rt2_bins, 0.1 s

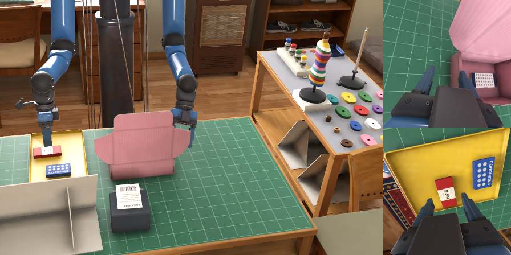R 495 -324 74, 8 -1 -100, 100 -1 8, 69. L 617 146 83, 64 -22 -74, -14 -98 17, 60. Base. Camera 2059 -242 1190, -79 23 -57, 24 97 6

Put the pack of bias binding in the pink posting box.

0 127 128 127 128 128 128 68 128 128 128 128 128 128 92 128 128 128
